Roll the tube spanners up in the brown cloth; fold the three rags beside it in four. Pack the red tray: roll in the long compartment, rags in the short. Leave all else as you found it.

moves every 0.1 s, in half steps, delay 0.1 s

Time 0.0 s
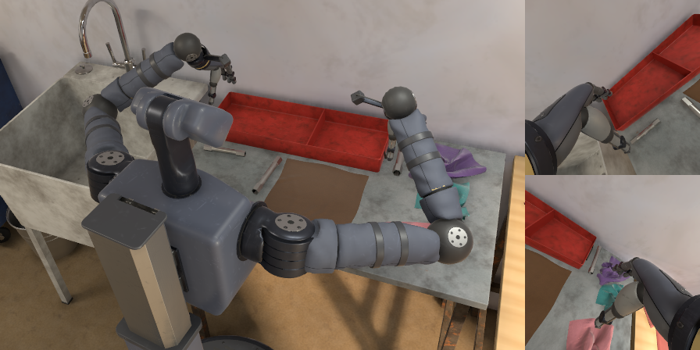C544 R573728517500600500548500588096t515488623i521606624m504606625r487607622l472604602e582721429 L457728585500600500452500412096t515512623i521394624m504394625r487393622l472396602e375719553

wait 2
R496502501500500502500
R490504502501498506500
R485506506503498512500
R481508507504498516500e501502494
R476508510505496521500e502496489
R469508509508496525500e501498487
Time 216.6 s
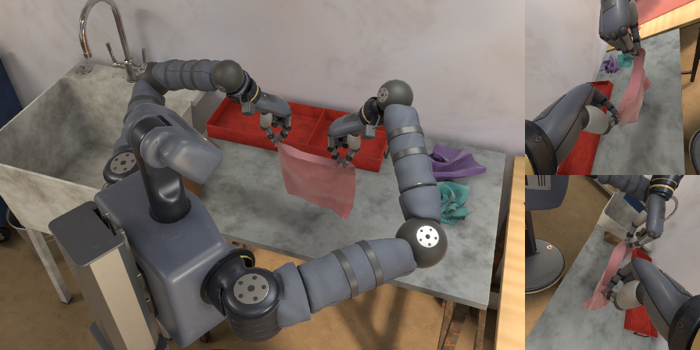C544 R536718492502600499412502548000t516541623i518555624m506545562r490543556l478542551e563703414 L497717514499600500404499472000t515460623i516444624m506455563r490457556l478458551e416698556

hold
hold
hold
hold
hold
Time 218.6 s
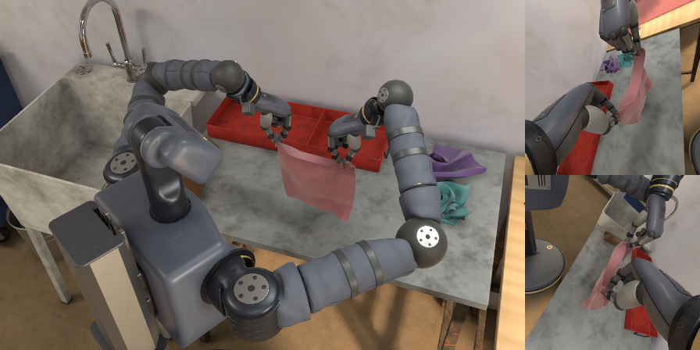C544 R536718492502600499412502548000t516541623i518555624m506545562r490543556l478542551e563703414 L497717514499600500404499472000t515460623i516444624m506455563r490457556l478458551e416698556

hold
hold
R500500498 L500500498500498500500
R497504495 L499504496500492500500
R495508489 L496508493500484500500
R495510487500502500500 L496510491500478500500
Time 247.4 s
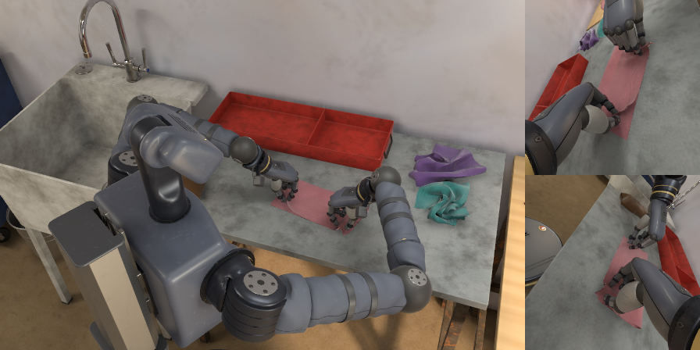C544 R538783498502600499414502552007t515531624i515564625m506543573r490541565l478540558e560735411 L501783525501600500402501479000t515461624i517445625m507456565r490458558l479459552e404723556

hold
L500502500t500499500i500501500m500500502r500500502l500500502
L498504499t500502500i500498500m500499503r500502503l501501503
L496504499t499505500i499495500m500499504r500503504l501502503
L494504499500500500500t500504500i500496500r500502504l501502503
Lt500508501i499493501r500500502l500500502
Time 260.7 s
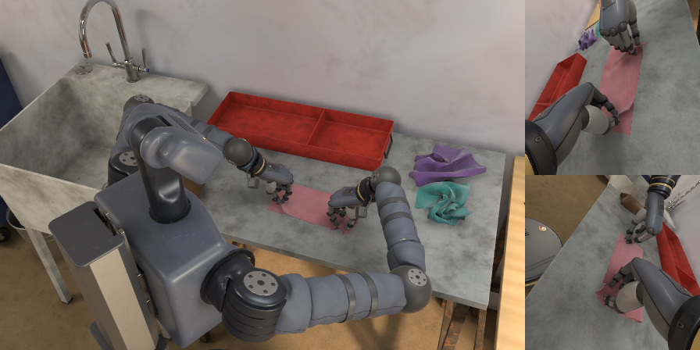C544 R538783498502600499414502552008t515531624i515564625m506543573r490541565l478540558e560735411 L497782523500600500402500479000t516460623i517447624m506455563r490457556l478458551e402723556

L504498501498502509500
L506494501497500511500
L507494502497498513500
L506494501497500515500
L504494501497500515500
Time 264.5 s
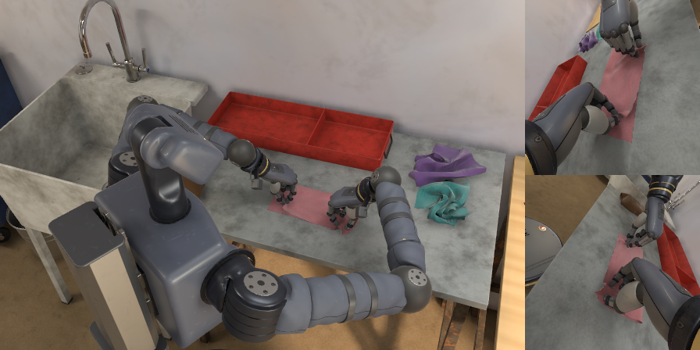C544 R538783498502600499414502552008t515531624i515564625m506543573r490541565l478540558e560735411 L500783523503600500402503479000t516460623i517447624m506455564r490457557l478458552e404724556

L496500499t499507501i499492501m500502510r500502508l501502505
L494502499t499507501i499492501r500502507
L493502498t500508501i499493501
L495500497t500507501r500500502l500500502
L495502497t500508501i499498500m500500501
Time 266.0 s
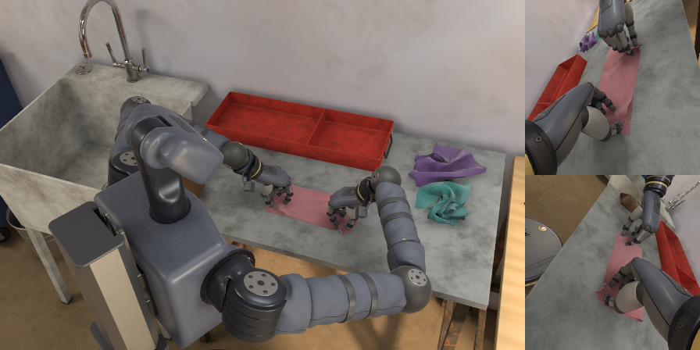C544 R538783498501600499414502551008t515531624i515565625m506543573r490541565l478540558e560735411 L495783521503600500402503479014t515474624i515435625m506457575r490460566l478461560e400724555

L495502497t501491498i501509497m500500497
L496502499t500502501i499494501m500500501r500500501l500500501
L496500499t500506502l500500502
L496500499t499508502
L498500499t500507502l500500501
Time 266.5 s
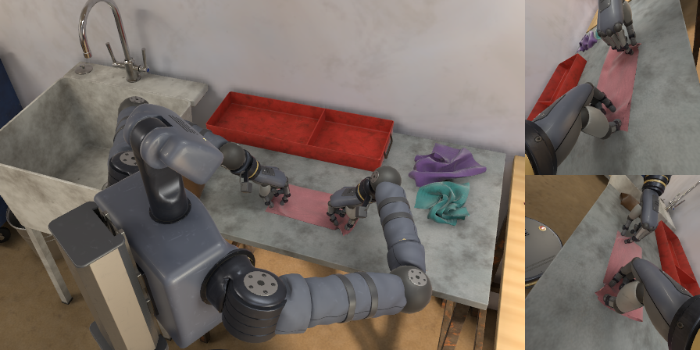C544 R538783498502600499414502552008t515531624i515564625m506543573r490541565l478540558e560735411 L493783521503600500402503479010t515470624i515435625m507456574r490460566l479461559e398723555

Lt499506501i500499500
L500502500t499506501
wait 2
R502502500 Lt500504501
R504502501500500502500l501500501
R506504501t500497500i500501500m500500501
R504504499500500502500t500495500i500504500r500500501
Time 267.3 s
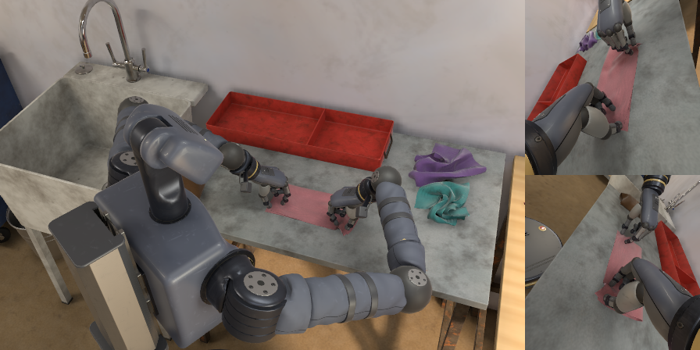C544 R538783498501600500414501552008t516531624i515565625m506543573r490541565l479540558e560736411 L493783520503600500402503479013t515473625i515434625m507456574r490460566l479461560e398723555

R504502499500500502500t499492501i500505501m500500501
R506502501500500502500i500505501m500500501
R506502501500500502500t500493501i500505501
R504504501500500502500t500493501
R504504501502500501500i499503500 Lt500503500
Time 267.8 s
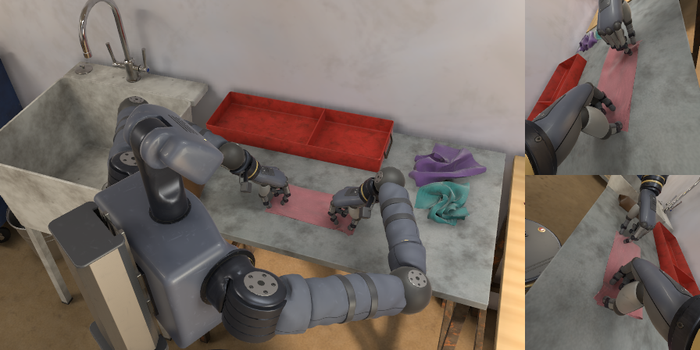C544 R539783498499600500414499551016t515526624i516570626m506543574r490541566l479540559e560736411 L493783520503600500402503479013t515474625i515434625m507456574r490460566l479461560e398723555

R506504499t499493500
R506504499500500502500 Lt500502500
Rt499493500i500499499
Rt499494501
Ri500499500
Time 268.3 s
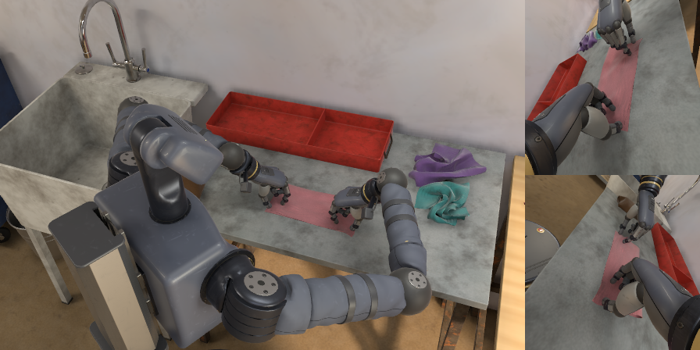C544 R540783499498600501414498551020t515522624i515571625m506543574r490541566l479540559e560736410 L493783520503600500402503479013t515473624i515434625m507456574r490460566l479461560e398723555

Rt500500501i501497500
Rt500507499i501491499m500500498r500500498l500500499
R502502500t500499500i499500500m499500500r500499500l500499501 L500500500t501502501
R500490498t499499500i499503500m500500501 L500488500t501501501
R498476499m500500501l500500501 L500474500
R500466498 L500466500t500499500
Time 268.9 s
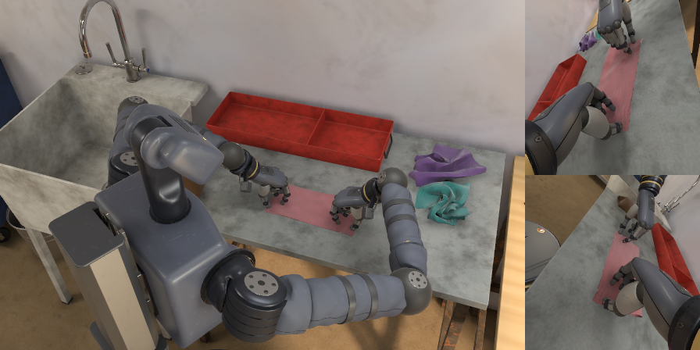C544 R540782498498600501414498551017t515524624i515569625m506543574r491540566l479539560e560736410 L493782520503600500402503479014t515475625i515434625m507456574r490460566l479461560e398723555

R503464497500502500500 L502466500t500498499
R509464496500506500500 L504468499500504500500
R515464494500510500500 L508468500500510500500
R522466490500516498500 L512468499500516500500t499500500e507478502
R528468487498520499500 L514470499500520502500
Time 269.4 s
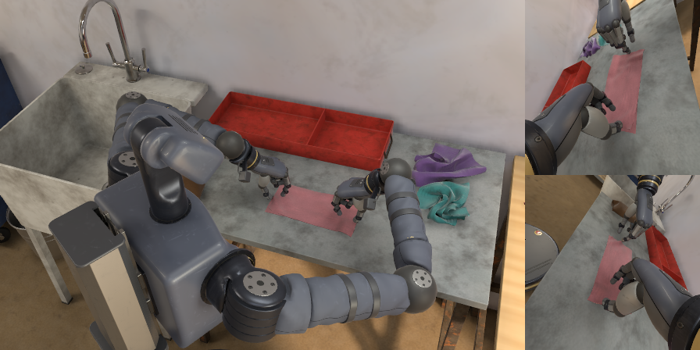C544 R543771497498600501417498556019t515523624i515571625m506543574r491540566l479539560e563731407 L495772520503600500401503484012t516473624i515434625m507456574r490460566l479461560e398718556

R533470484498524499500 L515474501500522502500
R539472482498528499500 L517476502499526502500
R543476481500532498500e512480464 L519480504499528502500
R543480481500532498500e511478460 L521484501500530502500
R541484482498530499500 L520490499500528502500
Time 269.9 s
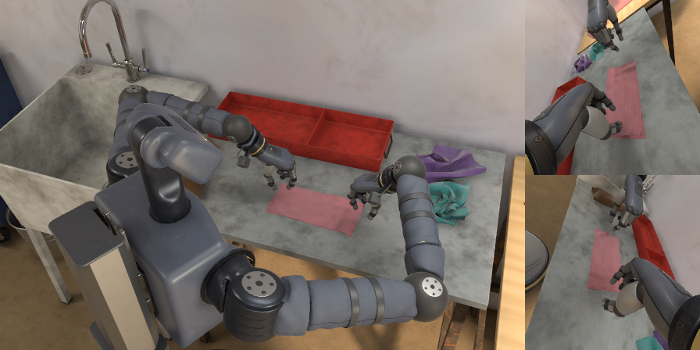C544 R552764493500600500433500574019t515523624i515571625m506543574r491540566l479539560e565727400 L499766521501600500400501505013t515473624i515434625m507456574r490460566l479461560e401715556

R537488483498526499500 L518494500500524500500
R522494490498516499500 L511496502500516500500
R508498498500506500500
hold
hold
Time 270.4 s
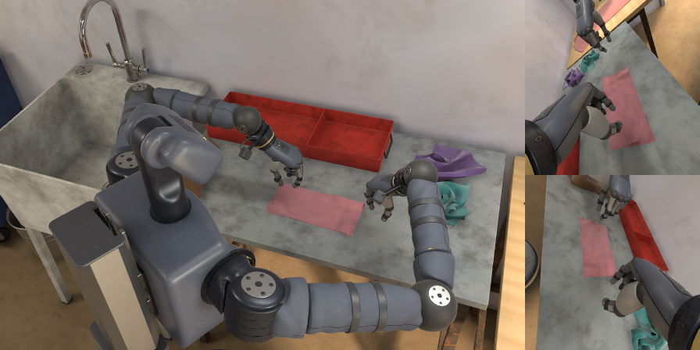C544 R559762489501600499448502585019t515523624i515571625m506543574r491540566l479539560e566724394 L502764521500600500403500523013t515473624i515434625m507456574r490460566l479461560e405714557

hold
hold
Lt500504501i500494501m499500504
Lt500516502i500481502m499496521
Lt500526501i505472501m498477542
Lt500533498i508471499m499446545
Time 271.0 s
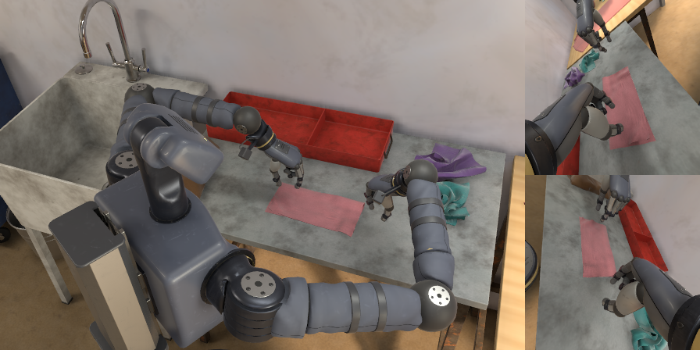C544 R559762490501600499448501585019t515523624i515571625m506543574r491540566l479539560e566724394 L502764521500600500403500523038t515487626i516416627m505453597r490460566l479461560e405714557

Li506478497m499448529
Lt500514497i504488497m502465508
Lm502482500
hold
Li501497499
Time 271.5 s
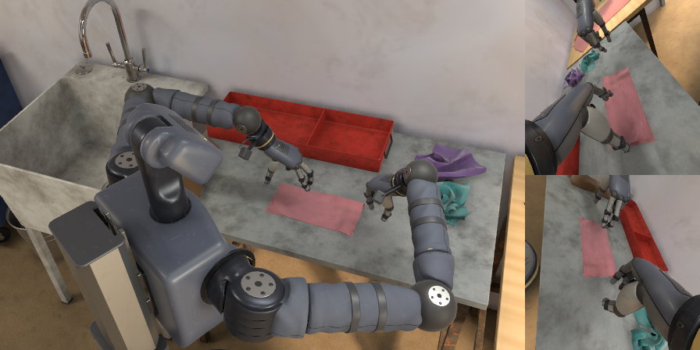C544 R559762490501600499448501585019t515523624i515571625m506543574r491540566l479539560e566724394 L502764521500600500403500523096t515512623i523398625m506395626r490460566l479461560e405714557

L502500500t500499501i501498500m500501500
L508502498500502500500m500502500
L514504497500504500500t500496501m500500499
L517504496500506500500t501491502i500503501m500502500r500500499l500500499
L517504496500506500500t500496501r500500501l501500500
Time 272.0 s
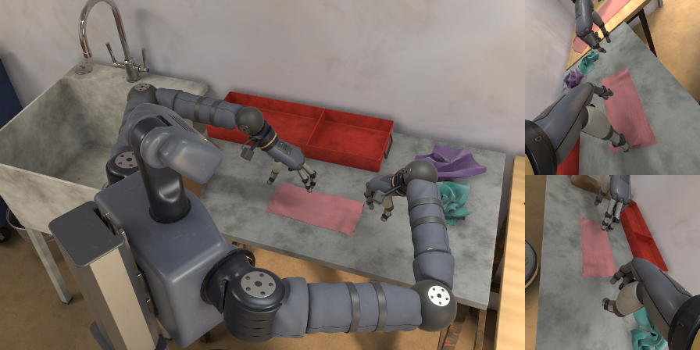C544 R559762490501600499448501585019t515523624i515571625m506543574r491540566l479539560e566724394 L505765520500600500403500526096t515508624i524397625m506395625r490460566l479461559e408715557

L517504496500506500500r500500501
L518506498500506500500t500495502i500504501m500503501r500500499l500500499
L518508498500506500500t500498500i500503500m500505500r499500500l500500501
L519508495500506500500i500508500m500510500
L520508497500506500500i500501499m500504499r500500501l500500501
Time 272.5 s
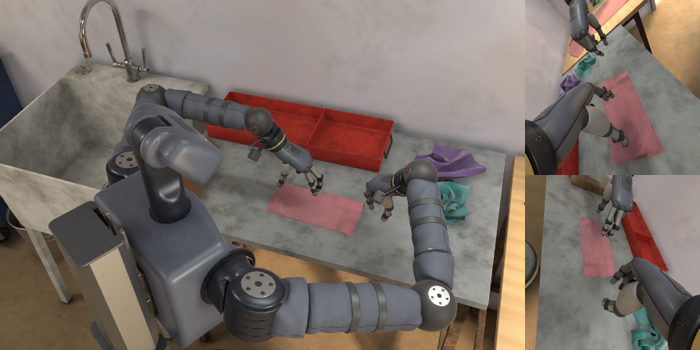C544 R559762490501600499448501585019t515523624i515571625m506543574r491540566l479539560e566724394 L509766519500600500405500531086t515503625i524403626m506401626r490460566l479461559e412716557

L518510498500506500500t500493500i500507499m500504500
L516512496i500502499m500505500
L516512496502504500500t500494499i500509500m500505500
L516512498502506500500t500494499i500505500m500505500
L516512498500506500500t500493499i500505500m500505500
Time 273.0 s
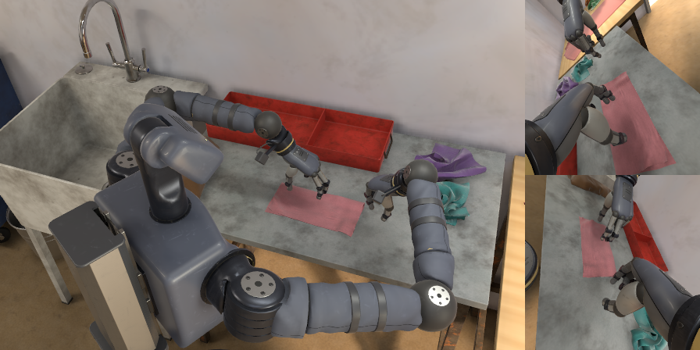C544 R559762490501600499448501585019t515523624i515571625m506543574r491540566l479539560e566724394 L515770518500600500407500536068t515495625i523413626m506410625r490460566l479461560e419718557

L514512499t500497500i500504500m500505500e518502498
L512514497500502500500t500496500i500505500m500505500e514502499
L512514497500504498500t500496500i500505500m500505500e510502500
L512514497i500505500m500505500e510504500
L510514500500502500500t500496500i500505500m500505500e512510497
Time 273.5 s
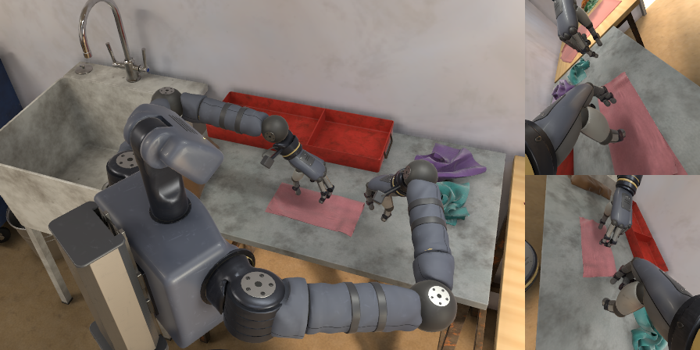C544 R559762490501600499448501585019t515523624i515571625m506543574r491540566l479539560e566725394 L518773518500600500408500539055t515488624i523419625m506417625r490460566l479461560e422718557

L508516500500504500500t500496500i500505500m500505500e510508498
L506518499t500496500i500504500m500505500e510506498
L506516499t500496500i500504500m500505500
L506514501500502500500t500496500m500505500
L506516501t500496500i500503500m500505500
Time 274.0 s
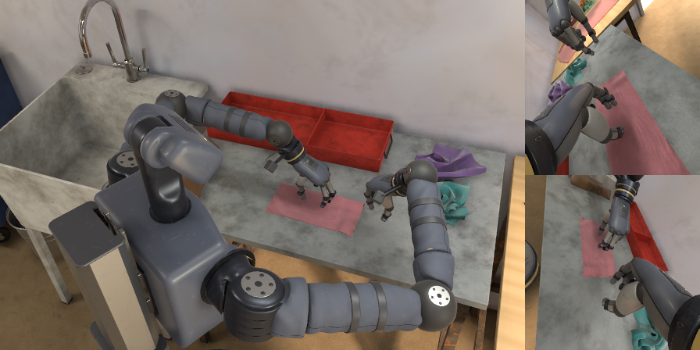C544 R559762490501600499448501585019t515523624i515571625m506543574r491540566l479539560e566724394 L520778518500600500409500542041t515482624i523426625m506426625r490460566l479461560e425721556

L504514499t500496500
L502510500i500503499m500502499r500500499l500500499
Li500501500m501500500
Lt500496500i500502500m500502500
Lt500499500i500499500m500500501l501500500
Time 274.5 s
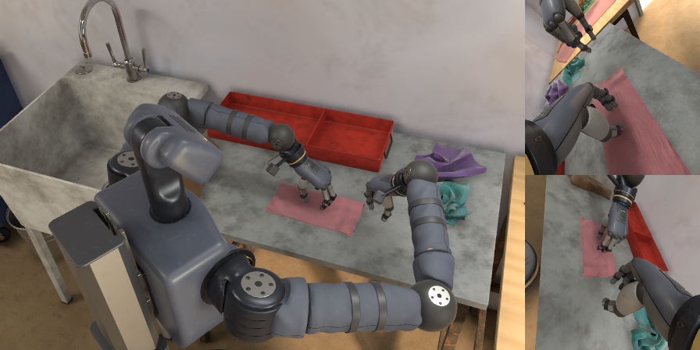C544 R559762490501600499448501585019t515523624i515571625m506543574r491540566l479539560e566724394 L521780518500600500409500542034t515478624i523429625m507429625r490460566l478461559e426722556

hold
L500500500m500499500r500500501
Lt500501500
hold
L501504498
L501506498
L500506500
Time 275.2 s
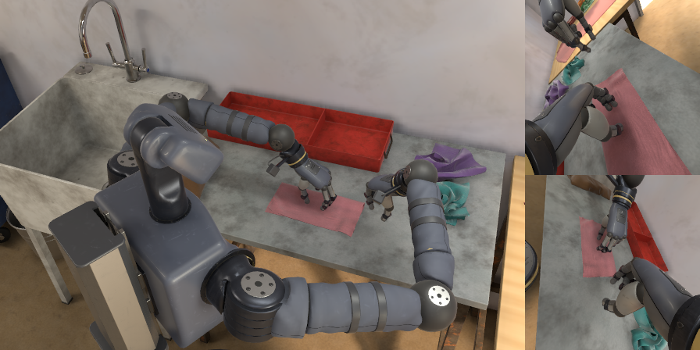C544 R559762490501600499448501585019t515523624i515571625m506543574r491540566l479539560e566724394 L521781517500600500409500542034t515478624i523428625m506429625r490460566l479461559e426722556

L500506500
L500506500502502500500
L500506500
hold
hold
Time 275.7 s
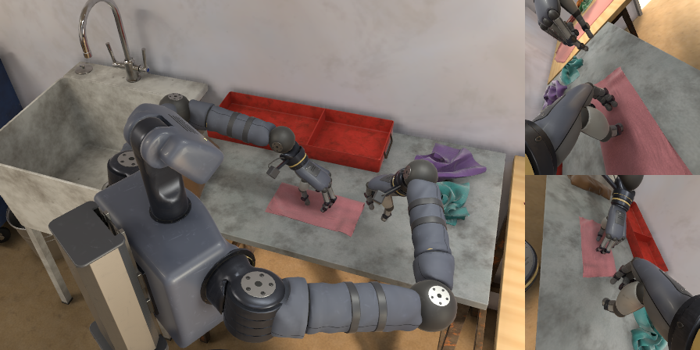C544 R559762490501600499448501585019t515523624i515571625m506543574r491540566l479539560e566724394 L521783518500600501409500543034t515478624i523428625m506429625r490460566l479461559e426723555

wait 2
L500502500
L500504500
L500504500
L500504500t500498500m500501500
L500506500t501492499i500502500m500504499r500499498l500500499
R500500500 Lt501485497i500505499m500507498r500500497l500500497
Lt501483496i500507499m500508498
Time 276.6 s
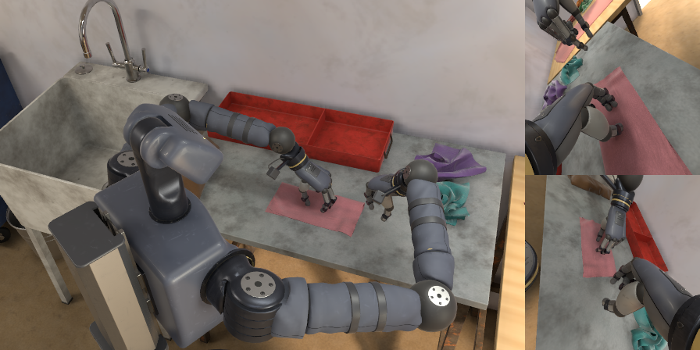C544 R559762489501600499448501585019t515523624i515571625m506543574r491540566l479539560e566724394 L522783518500600501410500543029t515475624i523429625m506431625r490460565l479461559e426723555

R500500500 L500506500t501483495i499509498m500508497r500500497l501500497
L498506500t501491498i499507499m500505499r500500497l501499497
Lt500499500i500503500m500502500r500500497
L498506500t499505502i500500501m500499501r500500497l500500498
Lt499507502m500499501r500500497l500500498
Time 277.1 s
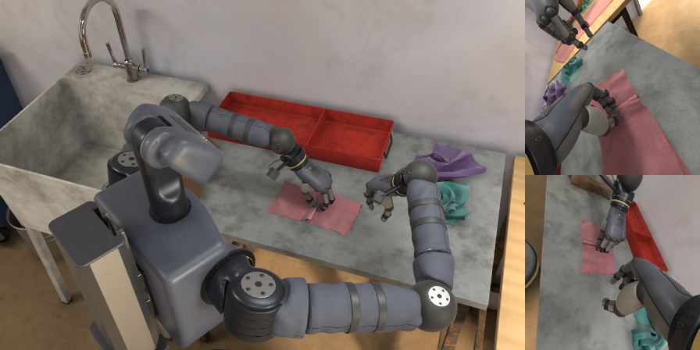C544 R559762489501600499448501585019t515523624i515571625m506543574r491540566l479539560e566724394 L522783518501600501410500543005t516458620i523438624m506440623r490460561l479460554e426723555

Lt499506502i500498501m500498501r500499498l500499498
Lt500505502m500499501l500499500
Lt500505501m500498501r500500502l500500502
L498508500t500504501i501496501m500498501r500500508l500501507
Lt500500501i501498501m500500501r500500506l500501505
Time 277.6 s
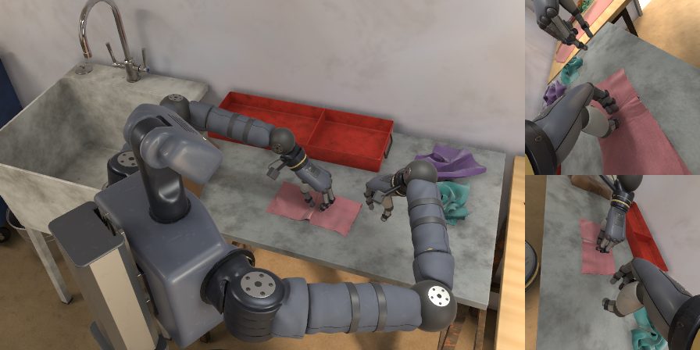C544 R559762489501600499448501585019t515523624i515571625m506543574r491540566l479539560e566724394 L522783517501600501410501543013t515465623i523438624m506438624r491460561l479460555e426723555

Lt500495500i500500501m500502500r499499500l500500501
Lt501494499l501500497
L498508500t501490497i500504499m500505498
Lr500500497l501499498
Lt501490496i500506498m500506498l500499498
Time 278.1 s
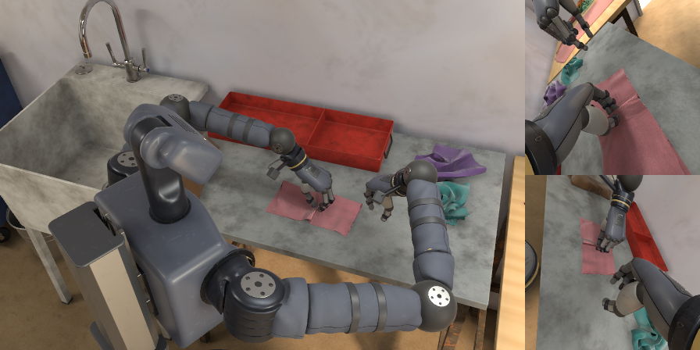C544 R559762489501600499448501585019t515523624i515571625m506543574r491540566l479539560e566724394 L522783517501600500410501543000t516456621i523440624m506442623r490459561l479460555e426724555

Lt501492497r500499497l500500498
Lt501487494i499507498m499507497r500499497l500500498
Lt501486494i499508498m499507497l500499498
Lt502485493m499508497r500499498
Lt502484493i498509498m500508497l500499499
L498508500i498509497r500499499l500499499
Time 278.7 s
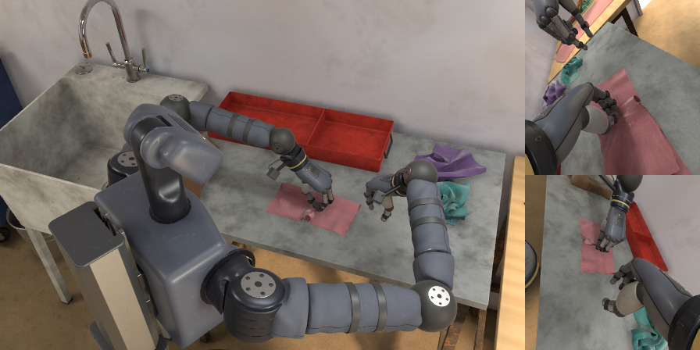C544 R559762489501600499448501585019t515523624i515571625m506543574r491540566l479539560e566724394 L522783517501600500410501543000t516455621i523442624m506445623r490458557l478459552e426724555

Lt502483492i498510497m500509496
Lt502482492
hold
Li499511497m499509496
L499508502i499511496
Lt502481491m499510495
Li498511496
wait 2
L496504501
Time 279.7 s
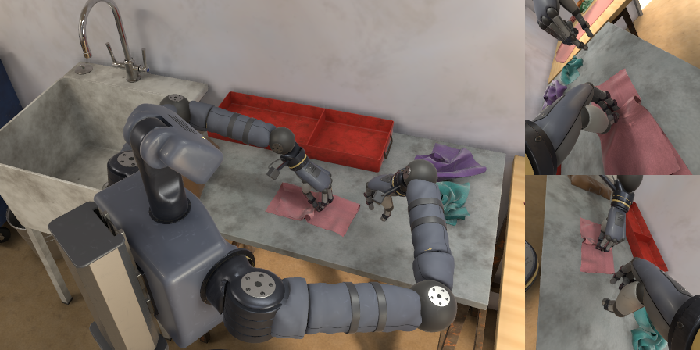C544 R559762489501600499448501585019t515523624i515571625m506543574r491540566l479539560e566724394 L522783518501600500409501543000t517455622i524442624m505446623r490457556l478458551e426724555

L496498501
L498492500
L500488500
L500484500500500502500
L500484500
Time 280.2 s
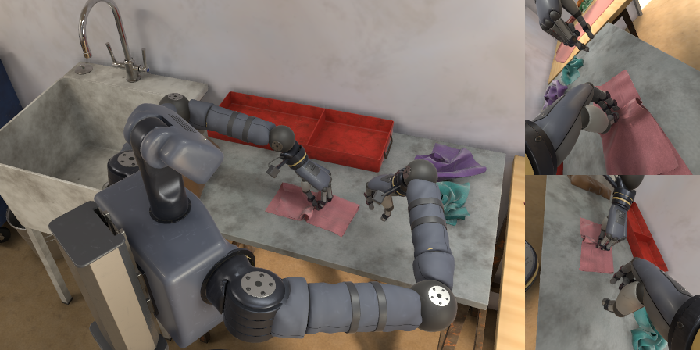C544 R559762490501600499448501585019t515523624i515571625m506543574r491540566l479539560e566724394 L521782518500600501409500542000t517454622i524443624m505446623r490457556l478458551e426723555

L500484500
L500484500498498500500
L500484500
L500486498
L500488498
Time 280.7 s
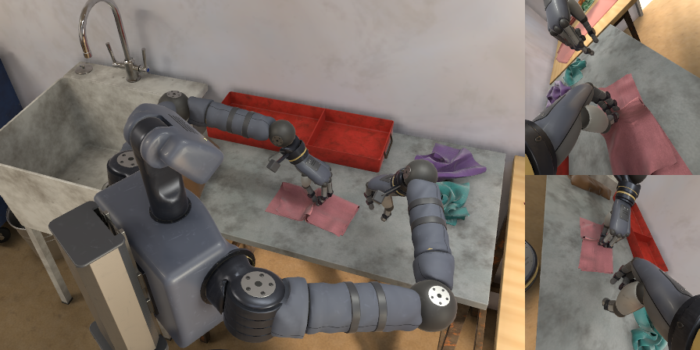C544 R559762490501600499448501585019t515523624i515571625m506543574r491540566l479539560e566724394 L521777518499600500409499542000t517454622i524443624m505446623r490457556l478458551e426721556

L500488500
hold
hold
hold
L500504500
L500510500
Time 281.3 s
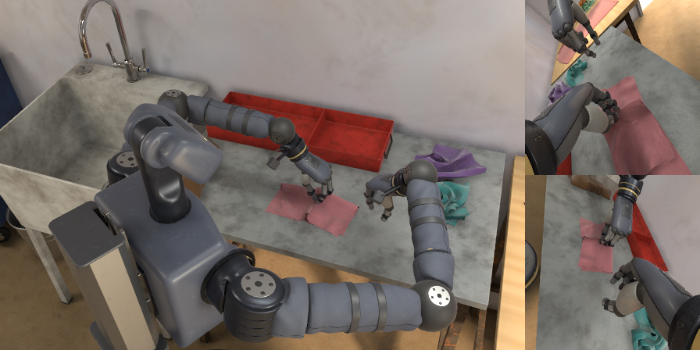C544 R559762490501600499448501585019t515523624i515571625m506543574r491540566l479539560e566724394 L521775518499600500409499542000t517454622i524443624m505446623r490457556l478458551e426720556

L500514500
L502514500
L502516500
L500516500
L500516500
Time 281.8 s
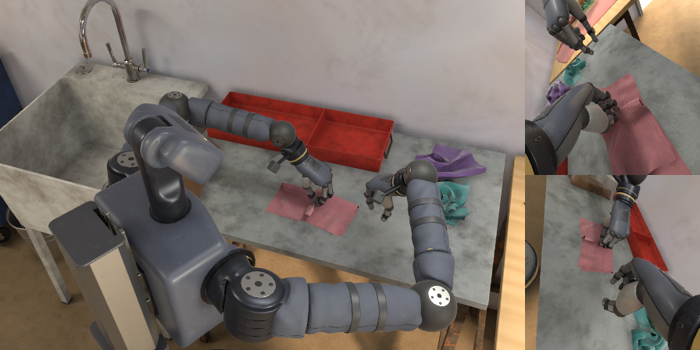C544 R559762489501600499448501585019t515523624i515571625m506543574r491540566l479539560e566724394 L522779518499600500409499542000t517454622i524443624m505446623r490457556l478458551e426722556

L500514500
L500512500500502498500
L500510500
L500506500
hold
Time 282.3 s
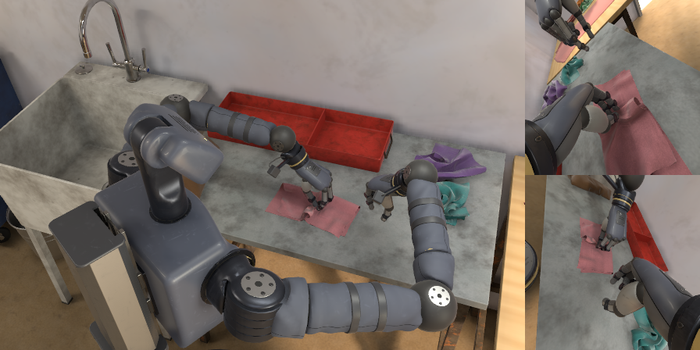C544 R559762490501600499448501585019t515523624i515571625m506543574r491540566l479539560e566724394 L522783518500600500409500543000t517454622i524443624m505446623r490457556l478458551e426724555

hold
L500502500
L500502500502498500500
hold
L500500498500500498500
hold
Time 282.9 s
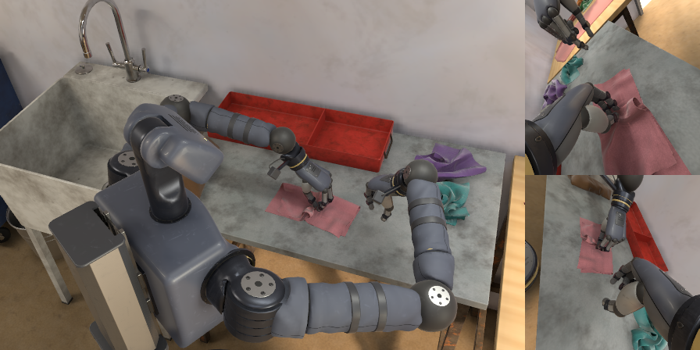C544 R559762489501600499448501585019t515523624i515571625m506543574r491540566l479539560e566724394 L522783518500600500409500542000t517454622i524443624m505446623r490457556l478458551e426724555

hold
L500500500
Lt501488494i498508497m501506497r500500502l500501501
Lt499502500i499501500m501499500r500503504l501501503
Lt499512503i500497501m501494502r500502506l501502507
Lt498514503i500496501m500492502l500501504
Lt498512503r500500503
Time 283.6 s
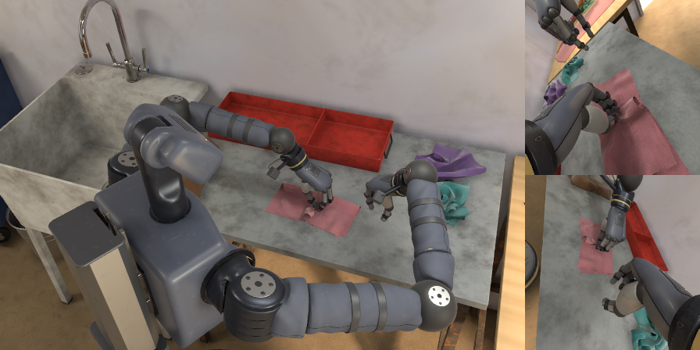C544 R559762489501600499448501585019t515523624i515571625m506543574r491540566l479539560e566724394 L522783517501600500409501542000t517458622i523442625m506444624r490460560l479460554e426724555

Lt499506501i501496501r500500502l500500502
Lt500505500i501495500m500496500r500500502
Lt500505500m500498500r500500502
Lt500505500i500496500r500500502
Ll500501501
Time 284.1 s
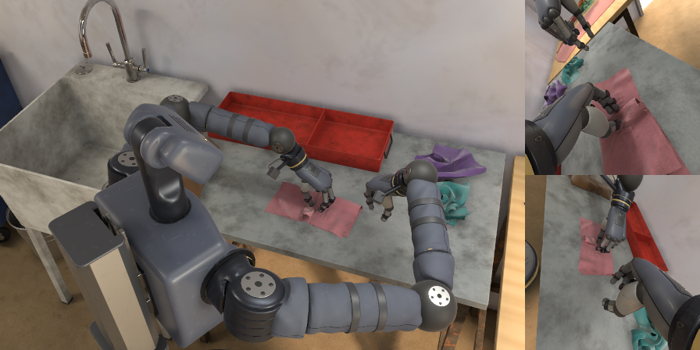C544 R559762489501600499448501585019t515523624i515571625m506543574r491540566l479539560e566724394 L522783517501600500409501542018t515469624i524436625m506437625r490460564l478460558e426724555

Lt500505500i499496500m500498500
hold
Lt500506500i500495500m500496500l501500501
hold
Lt500507500i500495500m500495500
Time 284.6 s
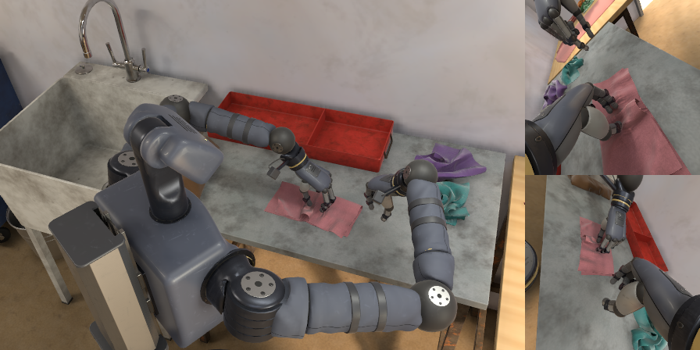C544 R559762489501600499448501585019t515523624i515571625m506543574r491540566l479539560e566724394 L522783517501600500409501542026t515474624i523432625m506435625r490460566l478461559e426724555

L502500500
Lt500507500i500494500m500495500
Lt500505501
Lt500506501i500495501m500496501
Li500496501
